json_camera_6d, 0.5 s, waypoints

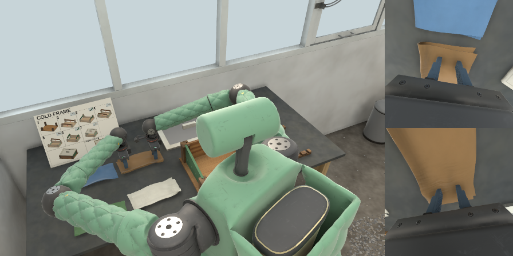R -217 155 1744, 3 77 63, -38 -58 72, 33. L -375 200 1696, 3 77 64, -38 -58 72, 34. Base. Camera 1235, -3 -77 -63
{"right": {"position": [-0.217, 0.155, 1.744], "rotation": [-0.925, 0.263, -0.276, -0.380, -0.578, 0.722], "gripper": 0.033}, "left": {"position": [-0.375, 0.200, 1.696], "rotation": [-0.926, 0.262, -0.272, -0.377, -0.582, 0.721], "gripper": 0.034}, "base": [0.000, 0.000, 0.000]}

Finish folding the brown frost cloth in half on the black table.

{"right": {"position": [-0.227, 0.155, 1.748], "rotation": [-0.887, 0.312, -0.341, -0.461, -0.553, 0.694], "gripper": 0.033}, "left": {"position": [-0.379, 0.208, 1.690], "rotation": [-0.889, 0.309, -0.338, -0.458, -0.557, 0.693], "gripper": 0.034}, "base": [0.000, 0.000, 0.000]}
